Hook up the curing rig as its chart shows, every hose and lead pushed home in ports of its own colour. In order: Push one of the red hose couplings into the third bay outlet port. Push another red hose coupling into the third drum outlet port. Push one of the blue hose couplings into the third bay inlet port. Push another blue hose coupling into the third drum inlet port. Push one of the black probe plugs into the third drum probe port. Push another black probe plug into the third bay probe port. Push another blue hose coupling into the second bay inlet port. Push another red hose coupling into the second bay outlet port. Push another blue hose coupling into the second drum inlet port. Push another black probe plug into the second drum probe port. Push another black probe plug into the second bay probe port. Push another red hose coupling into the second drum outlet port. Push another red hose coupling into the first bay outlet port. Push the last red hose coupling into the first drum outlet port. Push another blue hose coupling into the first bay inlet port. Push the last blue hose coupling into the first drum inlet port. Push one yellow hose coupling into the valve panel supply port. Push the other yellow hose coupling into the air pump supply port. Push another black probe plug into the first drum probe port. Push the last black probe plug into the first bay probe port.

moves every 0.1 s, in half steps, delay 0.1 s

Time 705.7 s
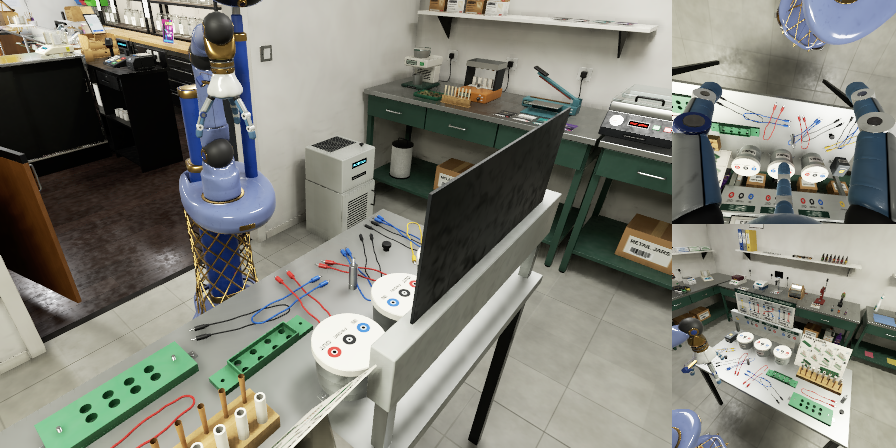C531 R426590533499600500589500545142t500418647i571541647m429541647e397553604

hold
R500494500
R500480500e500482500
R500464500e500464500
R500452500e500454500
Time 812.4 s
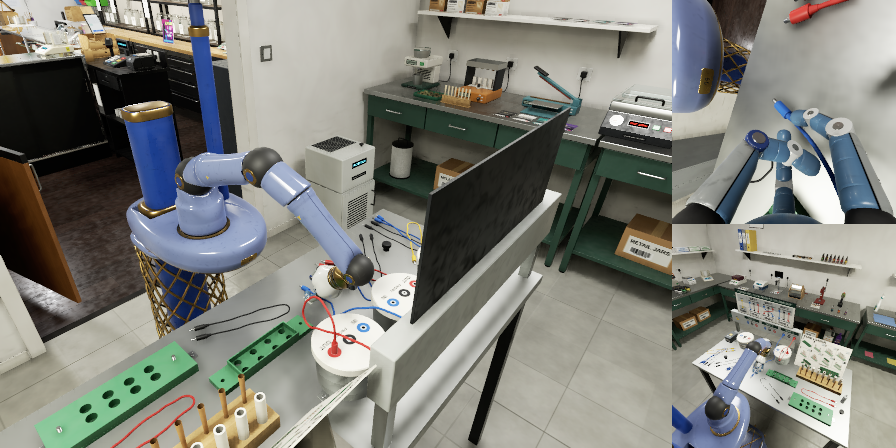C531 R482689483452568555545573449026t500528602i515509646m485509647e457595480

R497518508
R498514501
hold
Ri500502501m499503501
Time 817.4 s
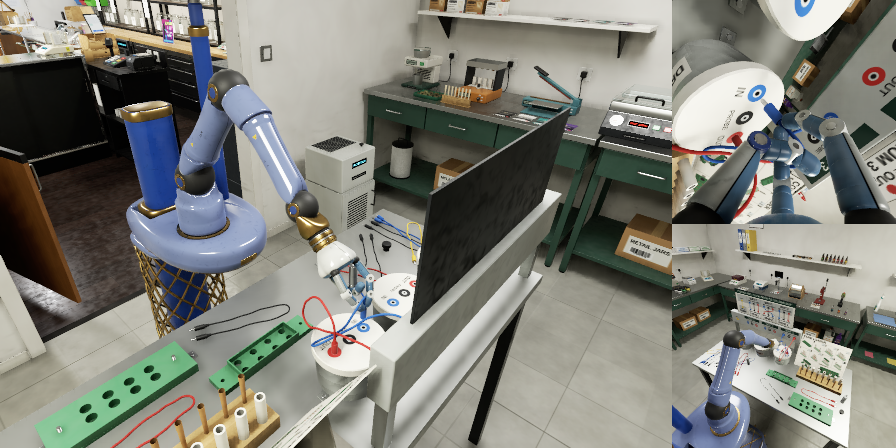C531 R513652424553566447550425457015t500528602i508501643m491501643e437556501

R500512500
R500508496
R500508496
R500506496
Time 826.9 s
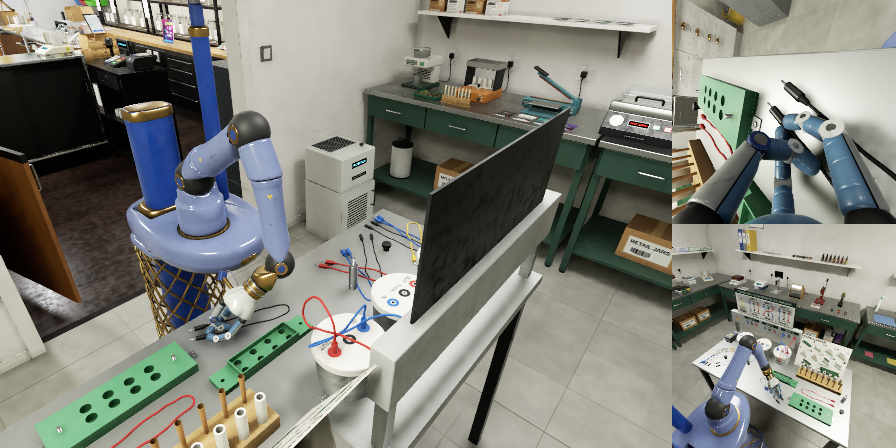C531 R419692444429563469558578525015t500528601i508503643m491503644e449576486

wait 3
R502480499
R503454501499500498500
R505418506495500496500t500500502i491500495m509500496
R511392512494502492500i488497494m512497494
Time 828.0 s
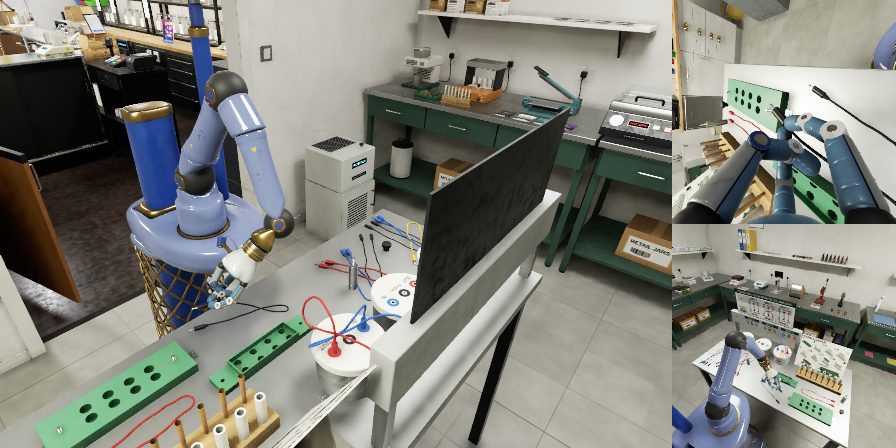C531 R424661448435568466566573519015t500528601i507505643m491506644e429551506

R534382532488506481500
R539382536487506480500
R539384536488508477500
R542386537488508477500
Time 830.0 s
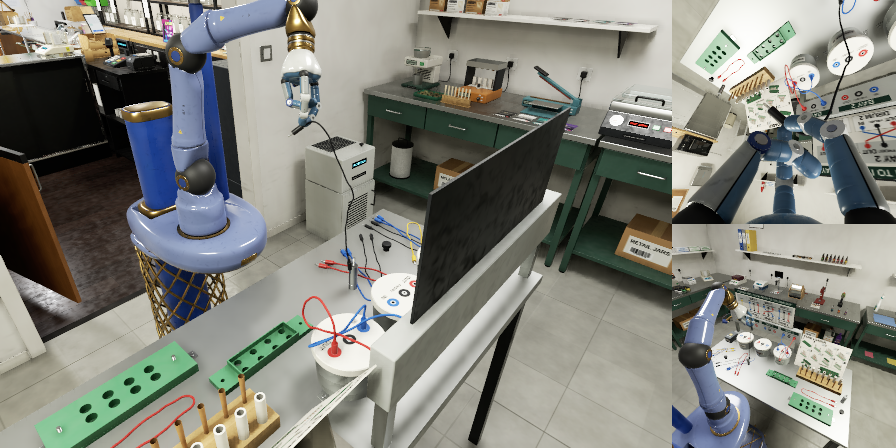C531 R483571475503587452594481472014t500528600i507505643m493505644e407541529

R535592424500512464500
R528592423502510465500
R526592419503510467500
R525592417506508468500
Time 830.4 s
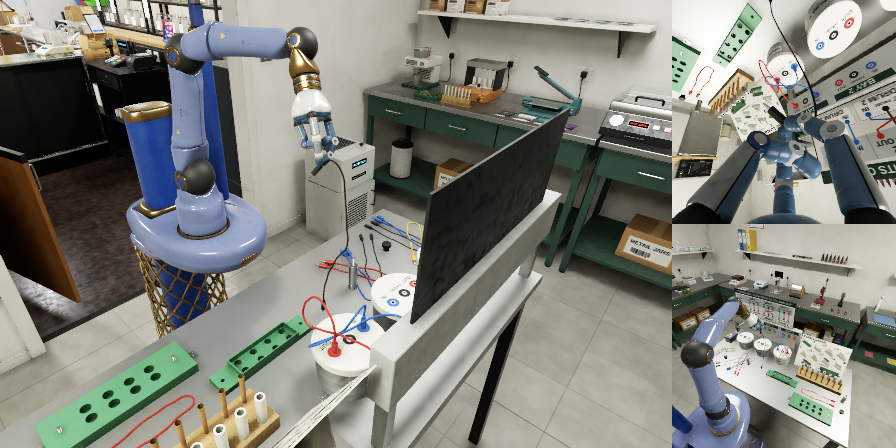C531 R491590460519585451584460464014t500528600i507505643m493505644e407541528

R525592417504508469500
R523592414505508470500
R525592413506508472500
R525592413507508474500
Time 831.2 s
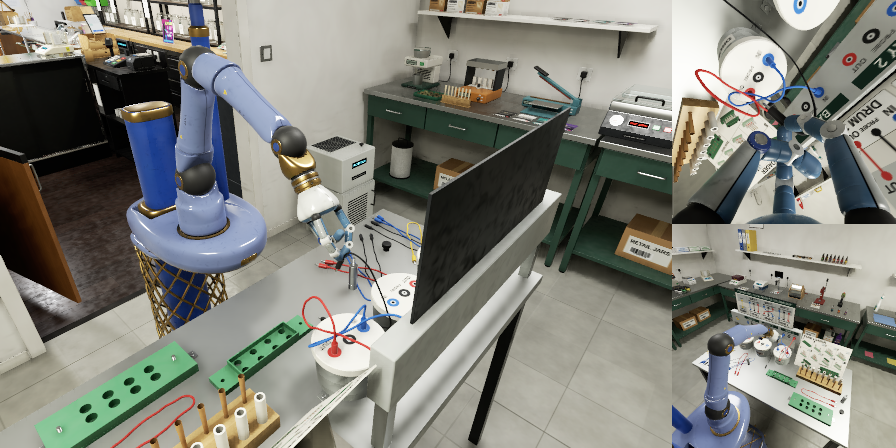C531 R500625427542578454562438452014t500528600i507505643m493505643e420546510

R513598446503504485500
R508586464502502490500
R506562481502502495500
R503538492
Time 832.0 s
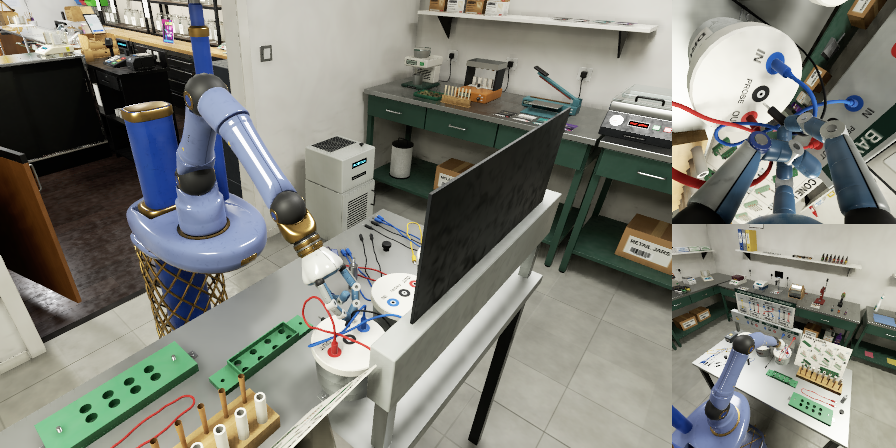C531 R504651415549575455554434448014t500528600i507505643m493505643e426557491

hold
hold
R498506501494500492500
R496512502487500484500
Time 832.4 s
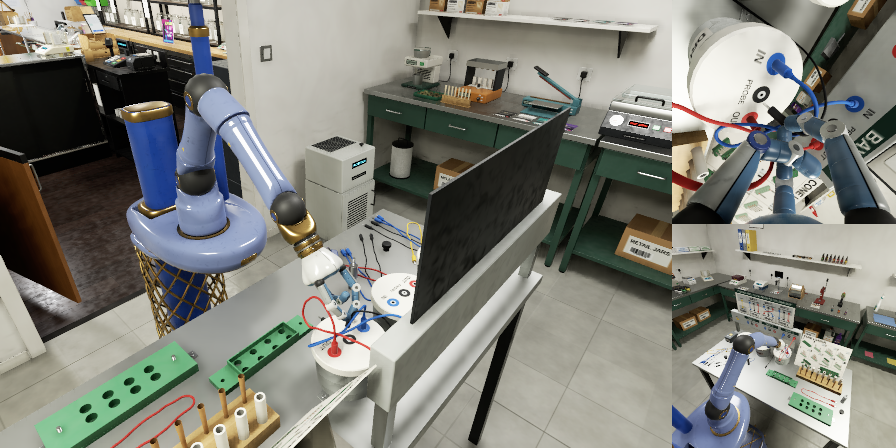C531 R504651415549575455554434448014t500528600i507505643m493505643e426557491

R495514503484500481500
R496514505484500481500
R497514506484500481500
R497514504486500482500e493512479
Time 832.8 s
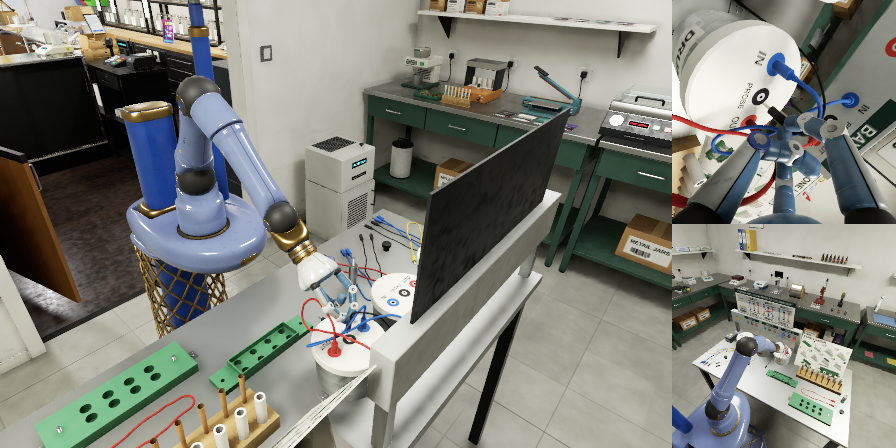C531 R504653416557564448546423456014t500528600i507505643m493505643e422557487

R498512501492500488500
R501510497
R501510497
R500510496
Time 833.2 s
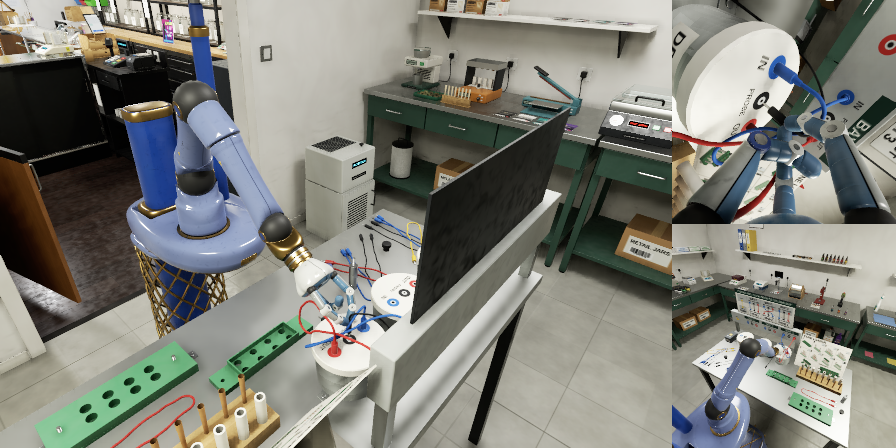C531 R503655416562555444539417461014t500528600i507505643m493505643e422560484

R501508497
R501508497
R502508499
R500508500
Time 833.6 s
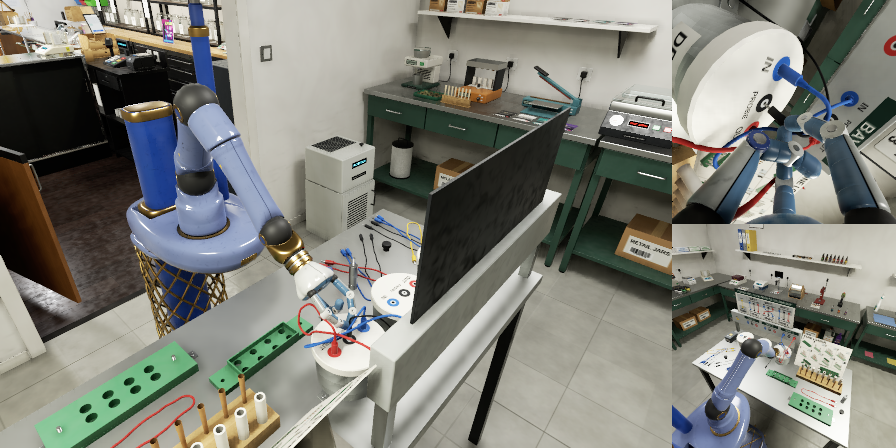C531 R504657415562555444539417461015t500528600i507505643m493505644e422561483

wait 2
R500504500
hold
R500504500501500502500
R501504502510500511500
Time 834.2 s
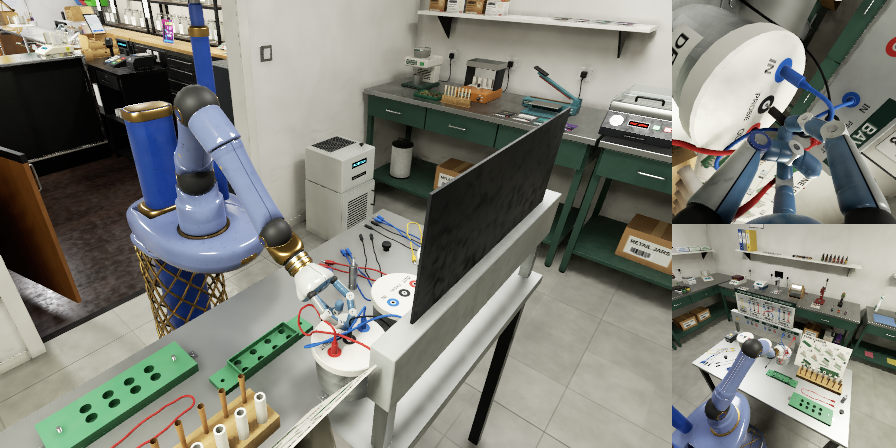C531 R503658415562555444539416461015t500528600i507506643m493506644e422561483

R501504502519498524500
R501502502525498530500
R501502502526498529500
R501506502526498529500t500500502
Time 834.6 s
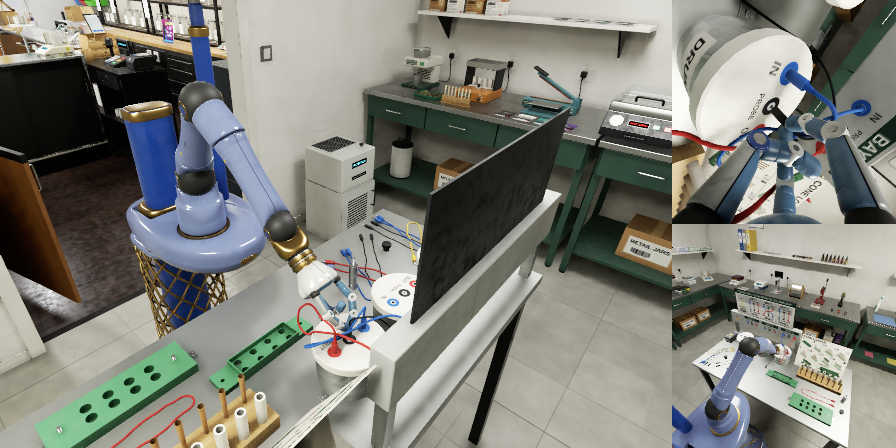C531 R503658416553570452551429452016t500528600i507507644m492507644e426559487

R500508500525498530500m515495491
R498514501515498521500t500500499
R497520504i485493490
R496522505
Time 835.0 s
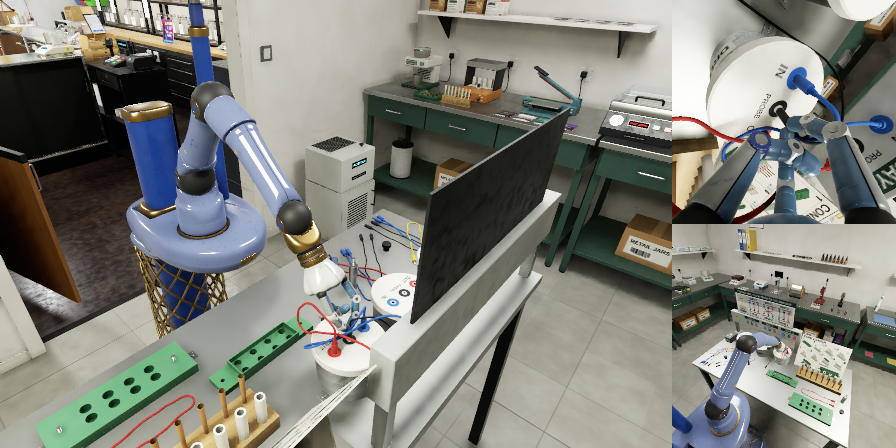C531 R503659416541583463562445444018t500528601i507509644m492509644e431561488

R497520506m515492491
R497518506
R498516505
R501508502504500503500
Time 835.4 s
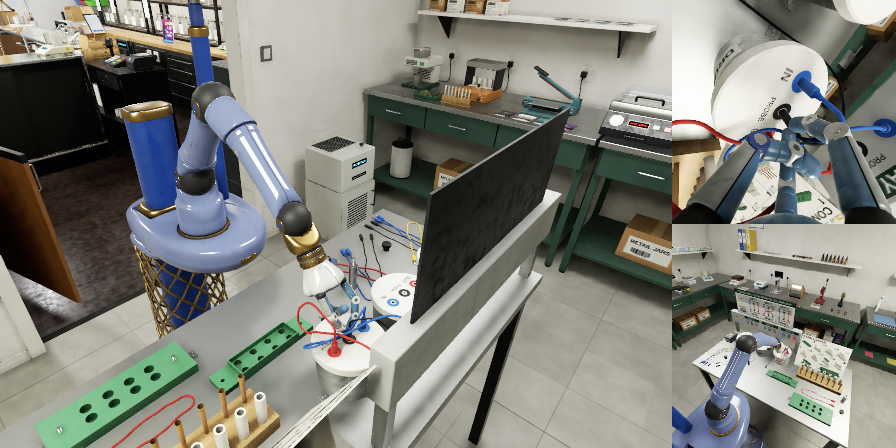C531 R502660417542583462562444445021t500528600i508512644m492512645e431560488

R504500498
R503494496
R503490496
R502490499
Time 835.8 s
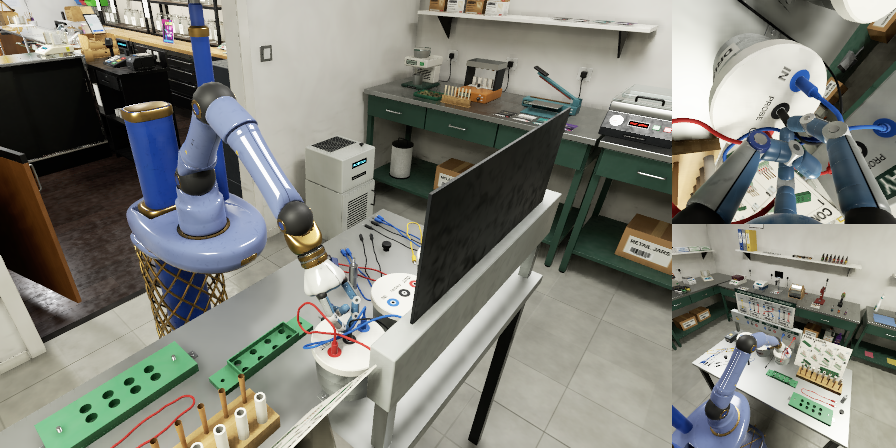C531 R503659416541584464562445444017t500528600i508507644m492507644e431561488

hold
Ri485496491m516496491
Ri485497491
Rt500500501
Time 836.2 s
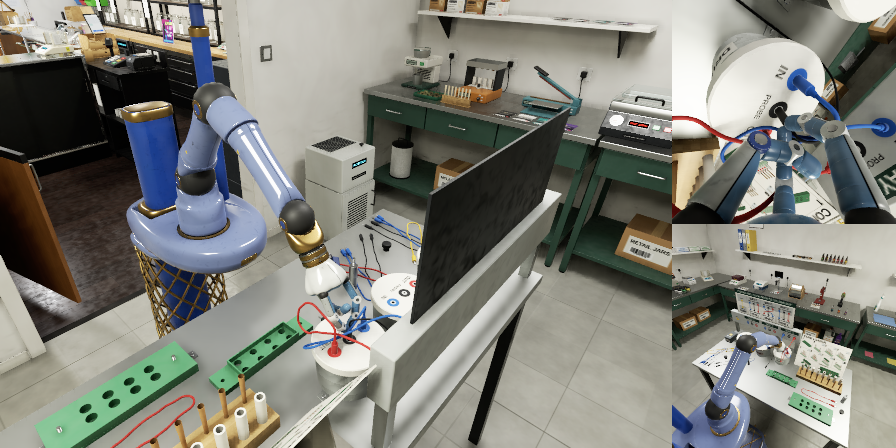C531 R503659416540584464562446444015t500528600i507506644m492505644e431561488

Ri507504499m493504499
Rt500500501
Rt500500502i507504499m493504499
Ri508503502m493504502
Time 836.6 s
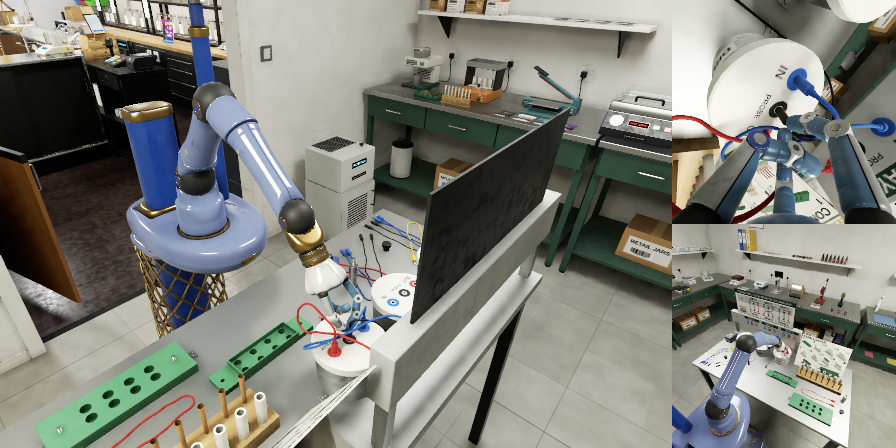C531 R503658416541584464562446444022t500528601i512509642m487508643e431560488

Ri503501503m497501502
Rt500500498i501499503m500500503
Ri499499502m502499502
Ri499499501m502499501
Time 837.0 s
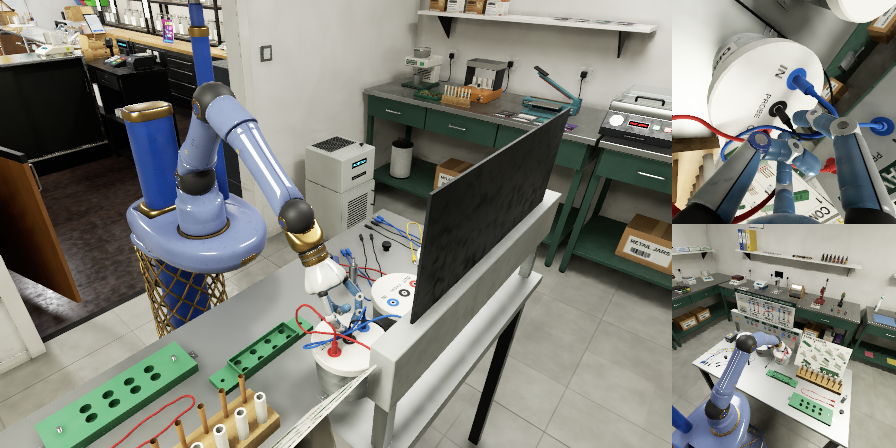C531 R503658416541584464562446444028t500528601i516510645m483510646e431560488

Ri499499501
hold
Rt500500501
hold
Rt500500502
R496496502
R491482509
R485466523502500504500
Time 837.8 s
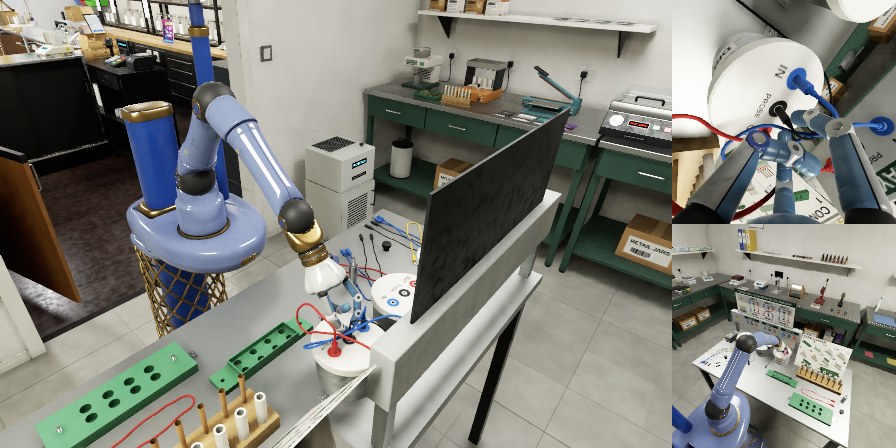C531 R503658416541584464562446444026t500528602i515509647m485509646e430559489

R484454547511500512500
R488452565520500521500
R495464573530500532500
R502478573535502538500
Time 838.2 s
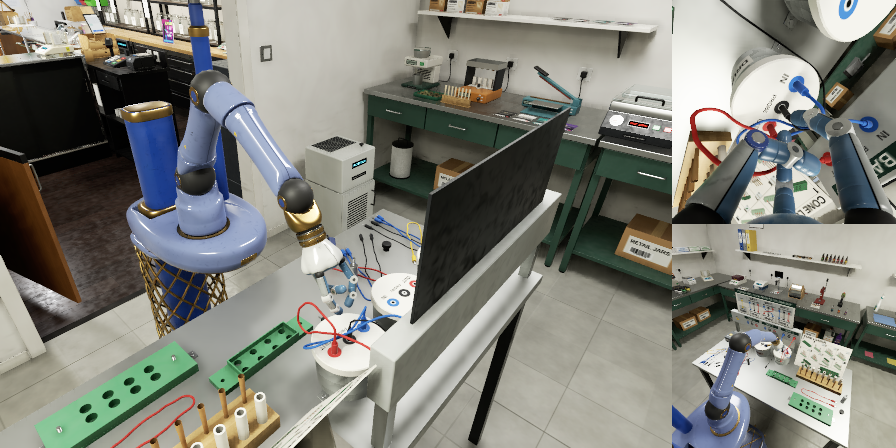C531 R500649427532590472567457439026t500528602i515509647m485509646e430555497

R508492572537502542500
R511500573537502542500
R513508577537500542500
R510514576533500537500
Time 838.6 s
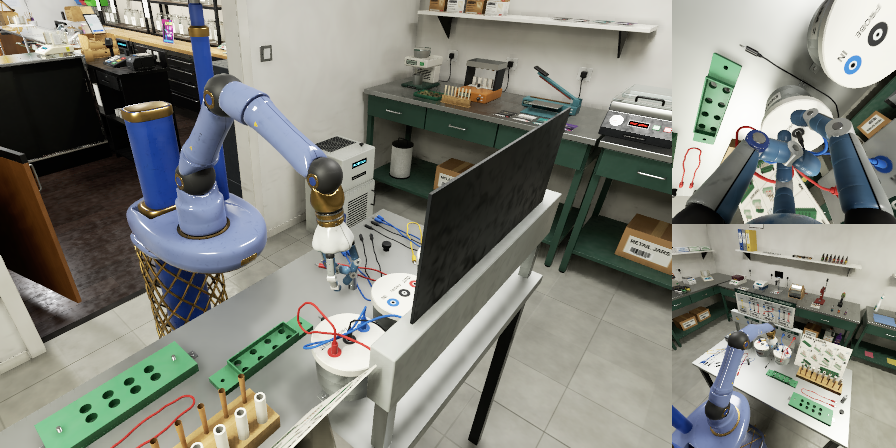C531 R500647442505600496573493432026t500528602i515509647m485509646e440561495

R505518574525500527500
R497520564516500519500
R492516545509500509500
R492512524
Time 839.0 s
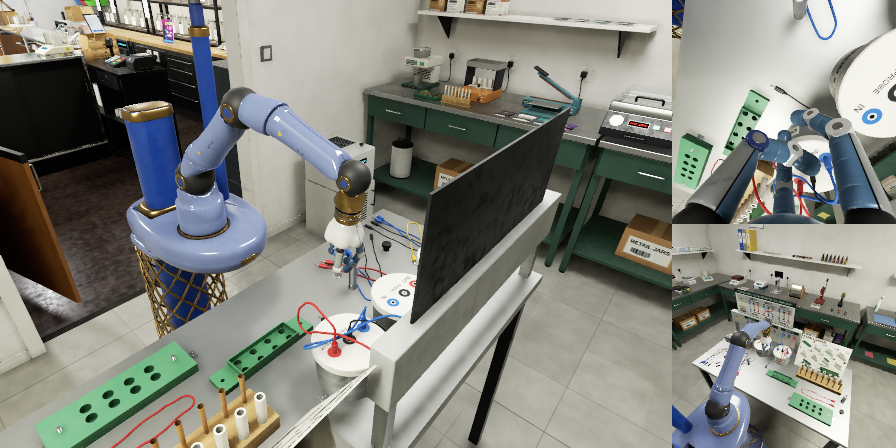C531 R500651457488599511572517433026t500528602i515509647m485509646e445564496

R494506510
hold
R499500503
hold
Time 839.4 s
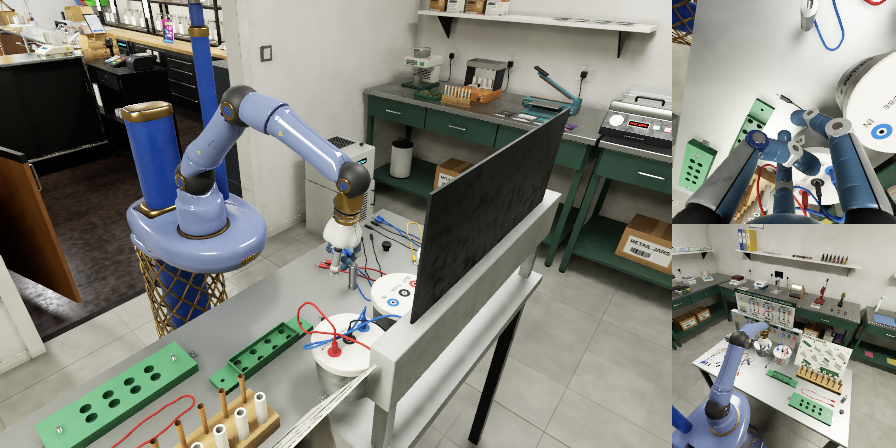C531 R499652459487598512572517433026t500528602i515509647m485509646e444564496

hold
hold
hold
R501518497
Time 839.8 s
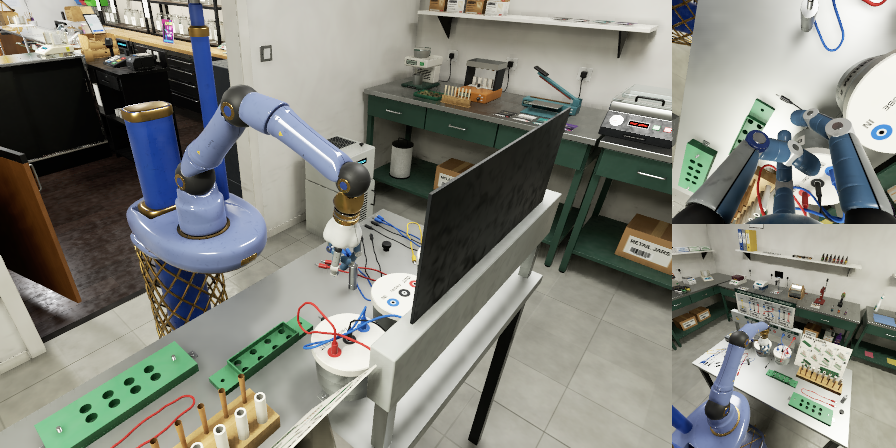C531 R499652459487598512572517433026t500528602i515509647m485509646e444564496

R503538492501498502500
R511554478505490509500
R519562468511480517500
R523566461516472523500
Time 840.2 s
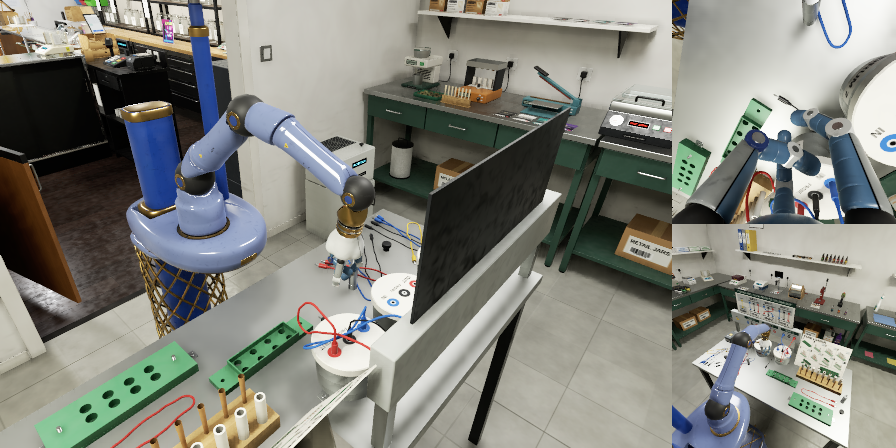C531 R501662455480597515575525439026t500528602i515509647m485509646e451574491

R518564466518470527500
R510564477516474523500
R504562487510482515500
R499546494504490507500
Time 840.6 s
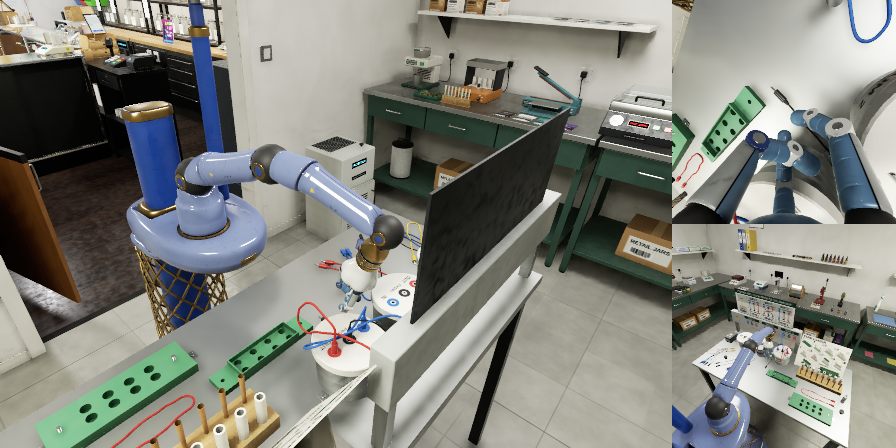C531 R503675450463590521579543457026t500528602i515509647m485509646e462599483

R497528499
R498514501m499500501
R500508500m498500501
Rm498500501
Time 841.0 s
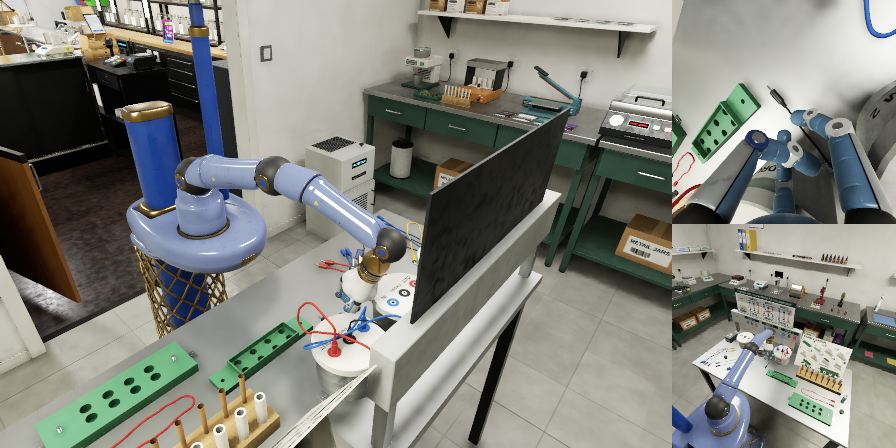C531 R503679450461590520580544458026t500528602i515509647m485509647e463602483

hold
R499500498
hold
Rm501500499
Rm501501499
R498502501m501501499
R487518505m500502500
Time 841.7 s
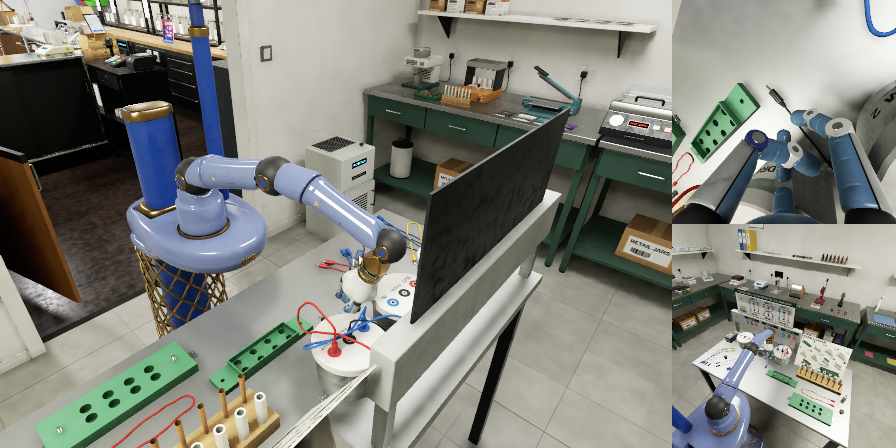C531 R503679450461590520580544458025t500528602i515509647m486508646e463602483

R474536511m499502500
R467546515m499500501
R469544514
R480536508
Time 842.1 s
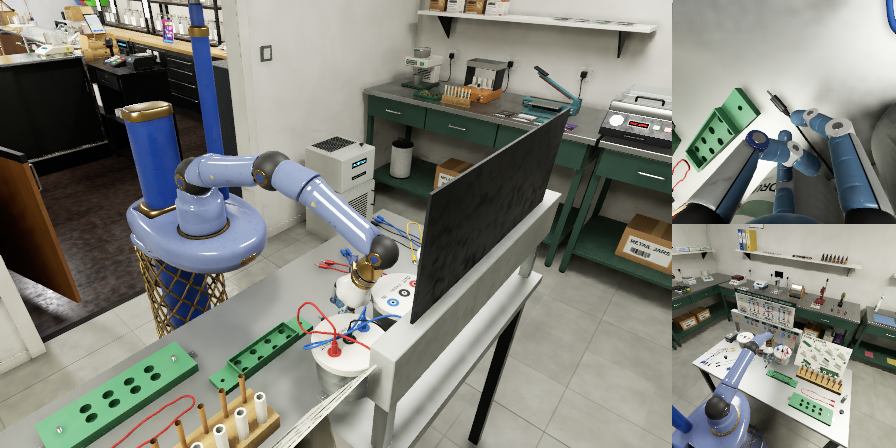C531 R499685452461590520580544458026t500528602i515509647m485510646e462598483

R492526502m500499500
R499518498
R502512499
R500508500
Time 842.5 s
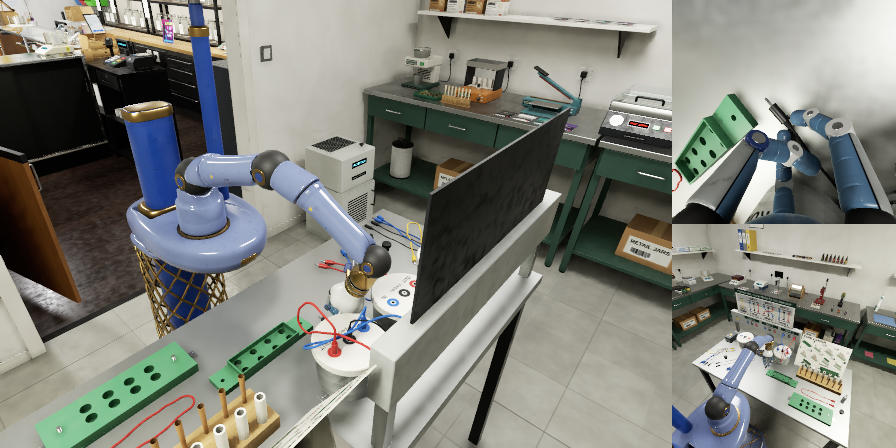C531 R496691453461590520580544458025t500528602i515507646m485507646e461598483

Ri500503501m499503501
Ri501505502m499506502
Ri501507503m499508503
Ri490499500m510500500
R500508500i484494491m516494491
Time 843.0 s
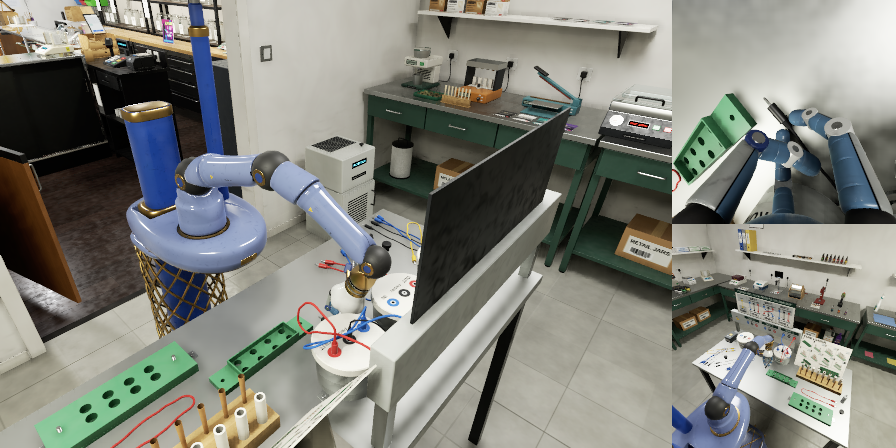C531 R496691453462590520580543458024t500528602i514507646m486507646e461598483

Ri486494491m514494491
Ri493498495m506498495
Ri494501498m505501498
hold
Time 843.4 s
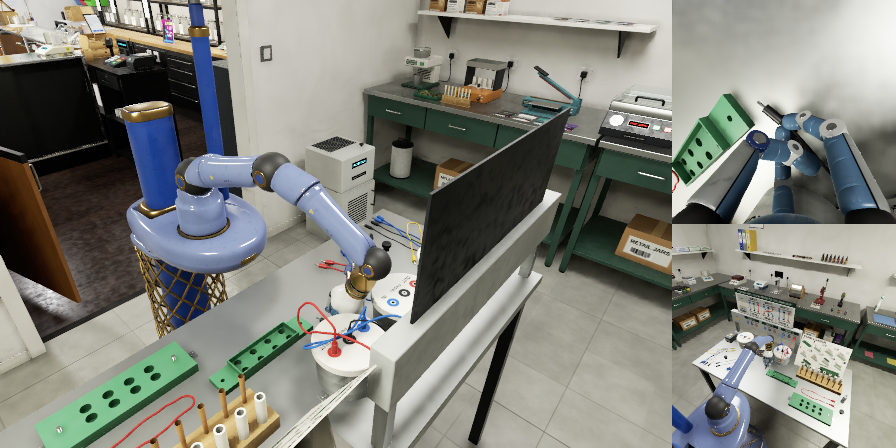C531 R496693453461590520580544458014t500528602i508502643m492503643e461599482

Rt500500498i493500497m507500497
hold
hold
hold
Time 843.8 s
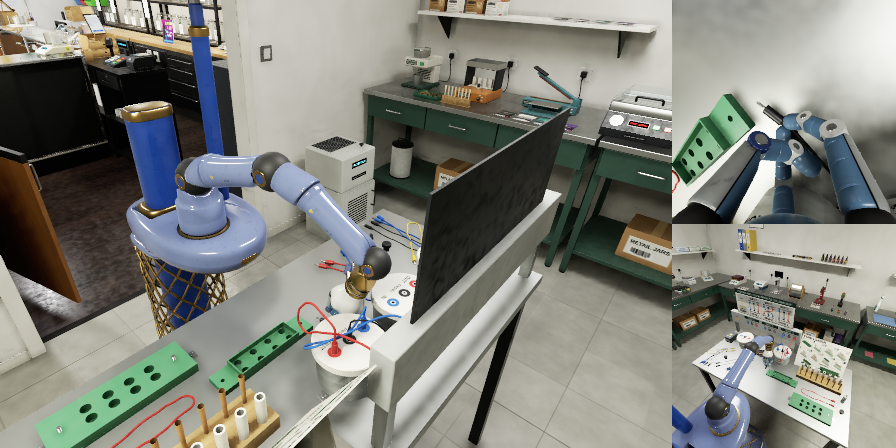C531 R496693453461590520580544458015t500528601i508503643m492504643e461599482

hold
R493480504
R485458510500496500500
R473432514503478496500
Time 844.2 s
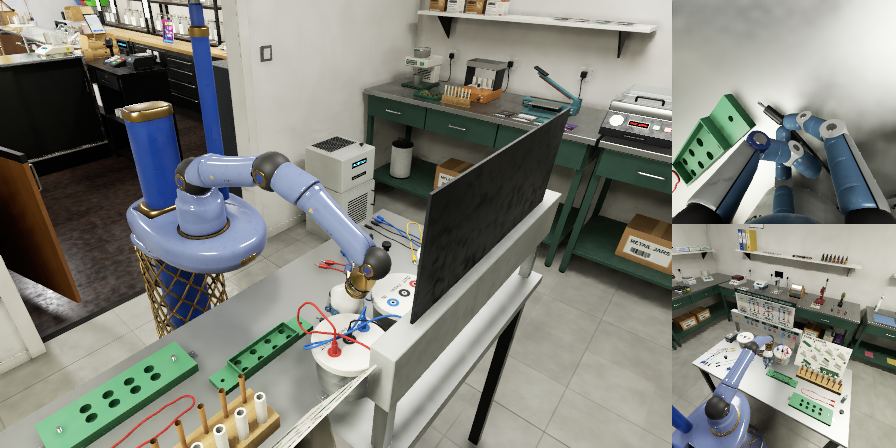C531 R495690453461590520580544458015t500528600i508503643m492504643e460594483

R465420516503458492500
R465416511502442490500
R469420505503432492500
R477426494504426495500
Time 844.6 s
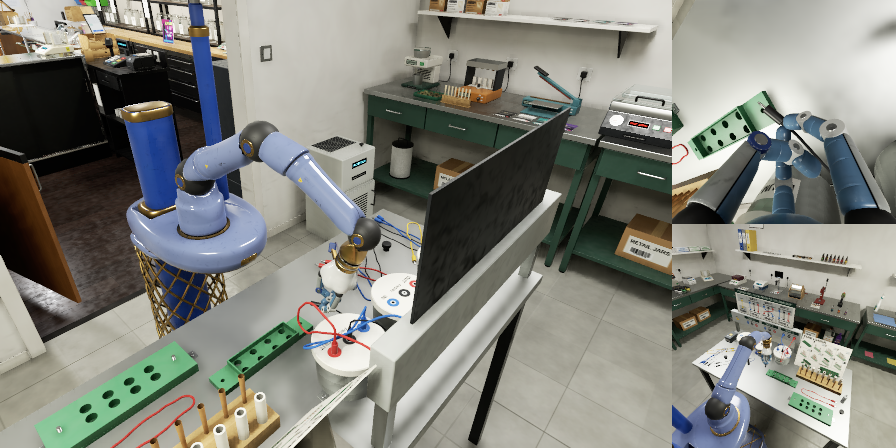C531 R490676455462592511590539481015t500528601i508503643m492504643e454579488

R484430486504424498500
R493438477503424501500
R501446470502424504500
R508454464501424506500
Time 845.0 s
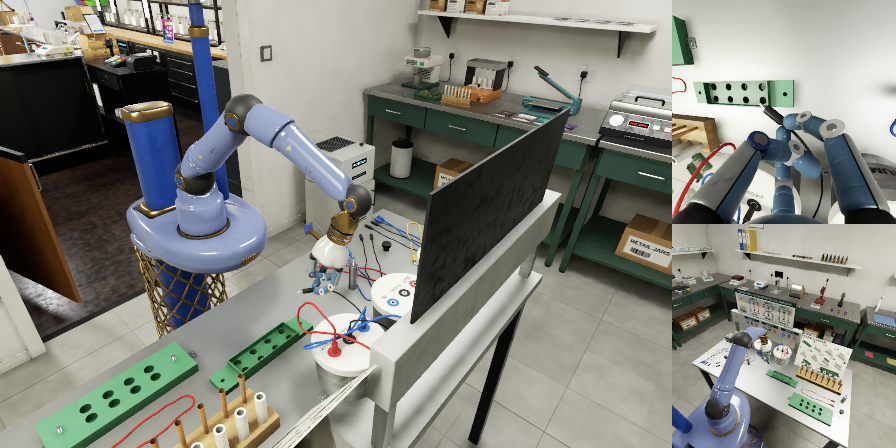C531 R486661451464593491586537537015t500528600i508503643m492504643e445566494

R514458461501424511500
R519466459500424513500
R523472457499424516500
R524476456498424519500
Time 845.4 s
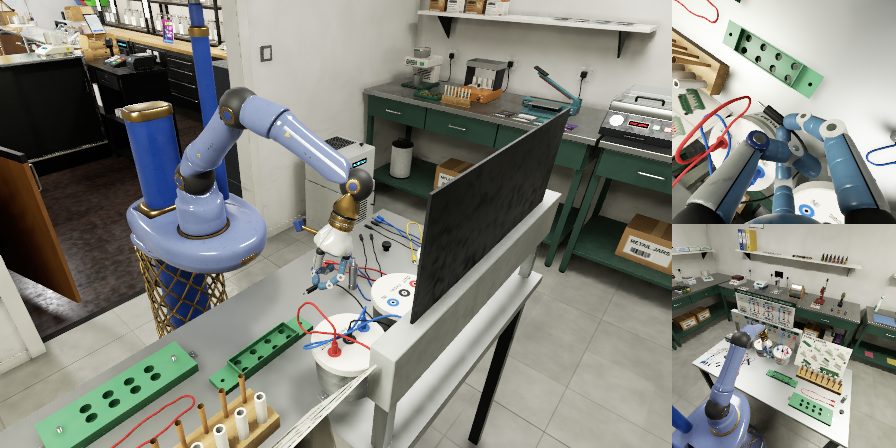C531 R489653442467590474551541576015t500528601i508503643m492504643e444565494

R526478455498426521500
R530482453495428525500
R533486454494428528500
R536486452493428530500
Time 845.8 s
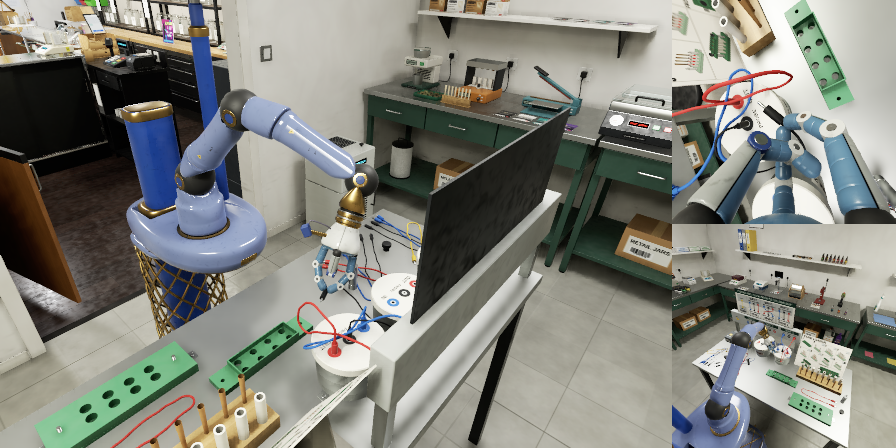C531 R495648432471585456499546589015t500528600i508503643m492504643e445566493

R535488450494430532500
R539492449493434535500
R542494447492436538500
R548494441491440539500
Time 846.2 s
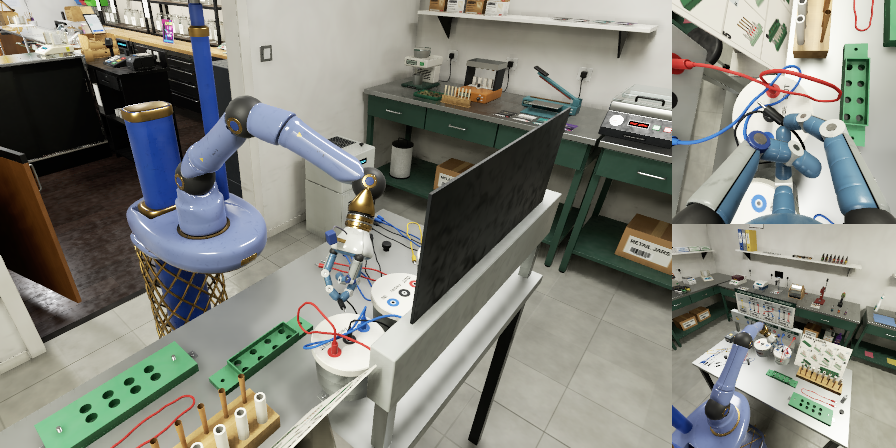C531 R502646423476578442452542577015t500528600i508503643m492504643e448570492

R551494438490444537500
R552498439491456531500
R549498446493470522500
R538500460495484512500
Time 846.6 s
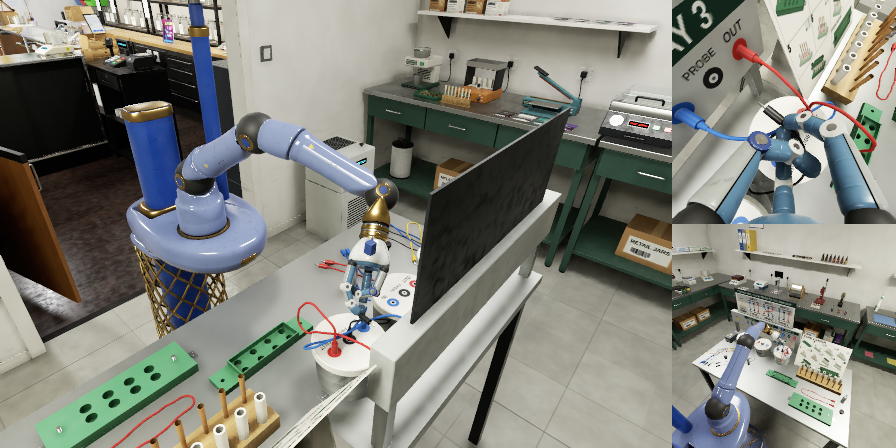C531 R513645409481569430416526548015t500528601i508503643m492504643e456582487

R525500474
R514500488
R508500494
hold
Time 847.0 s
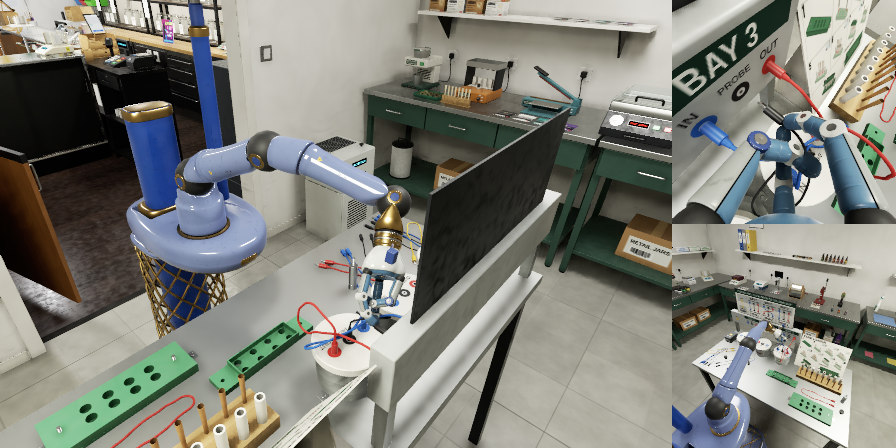C531 R518644404482567428413523544015t500528600i508503643m492504643e459588486

hold
R500500500
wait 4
R502500499499500498500
R509496495495496496500
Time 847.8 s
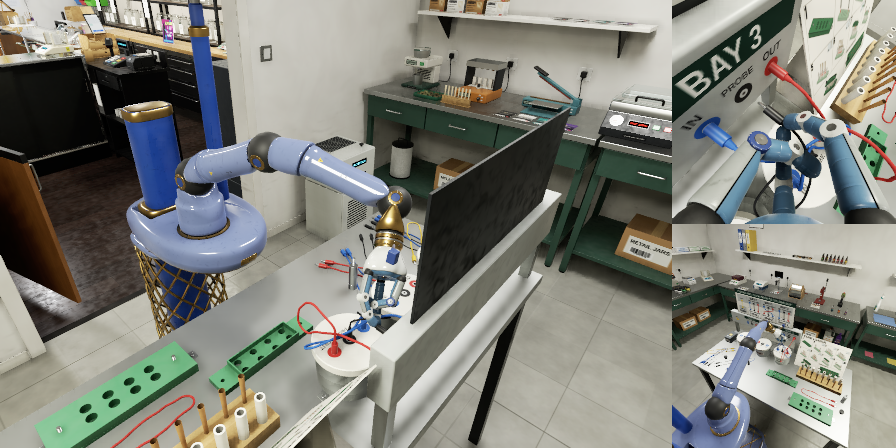C531 R519645403482567428413524544015t500528600i508503643m492504643e459588486

R517492489494494492500
R517494489495496494500
R511498490
R505504493
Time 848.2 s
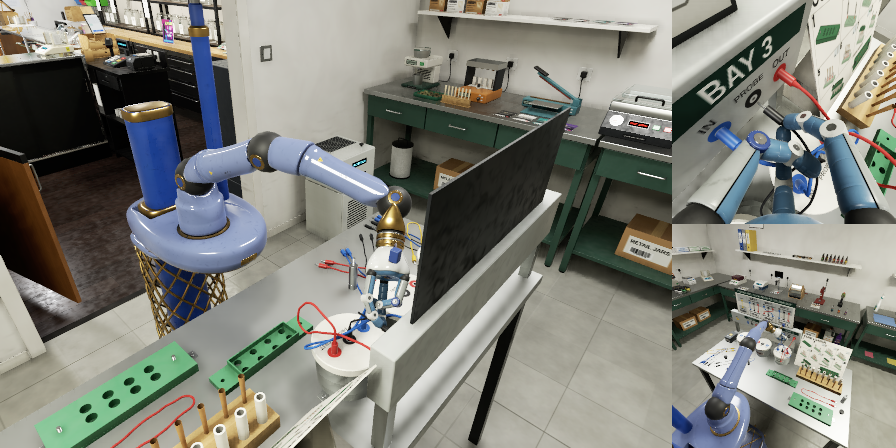C531 R522644401486565425413529541015t500528600i508503643m492504643e460589486

R503504494
R503502494
R505502493
R506500495
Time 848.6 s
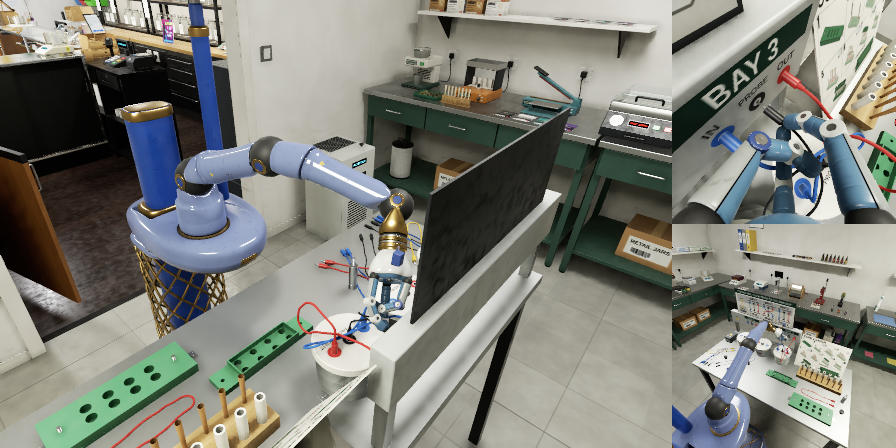C531 R522644400486565425413529540015t500528601i508503643m492504643e460591486

R506500495
hold
hold
hold
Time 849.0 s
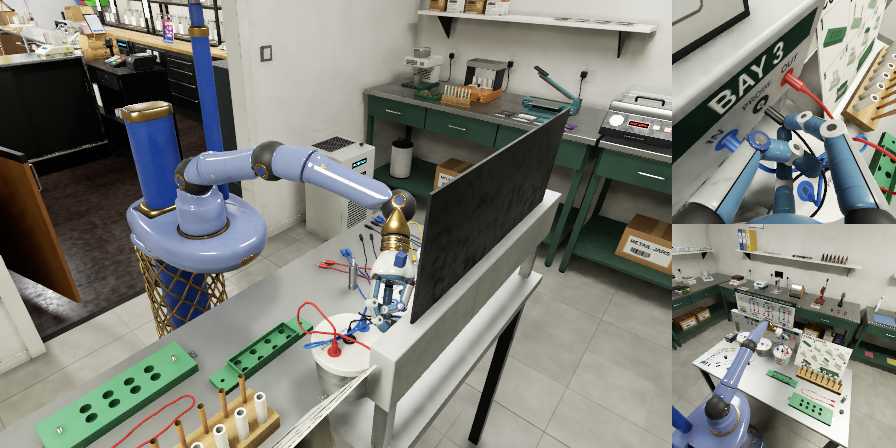C531 R523644399486565425413529540015t500528600i508504644m492505643e461593486

R502496499492490493500
R500496500486482487500
R496496502485478483500
R498500501486478482500
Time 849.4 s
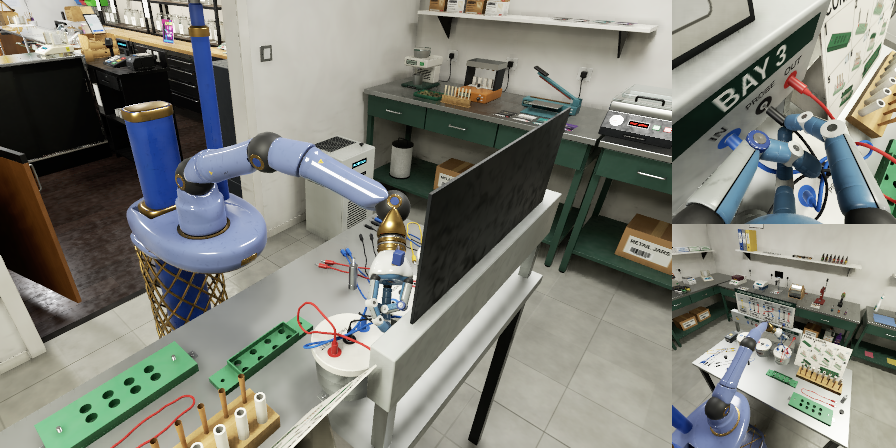C531 R524644399496560420412536531015t500528601i508505644m492506644e456583487

R500500500486478482500e469452509
R500500500485478483500
R501500497484478481500
R503500496484478481500
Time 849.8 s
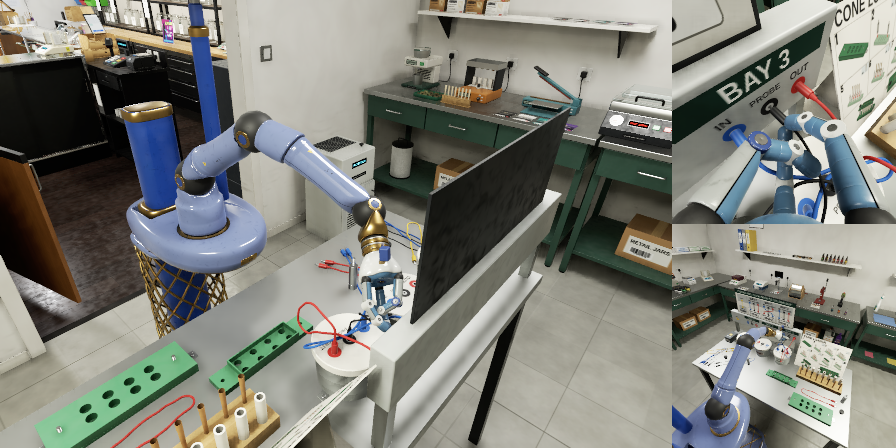C531 R524644399516551415414549513015t500528600i508505644m492506643e451574490

R504500495485478483500
R506502495487478484500
R512500492492486488500t500500501m507496496
R514498488495494496500t500500502
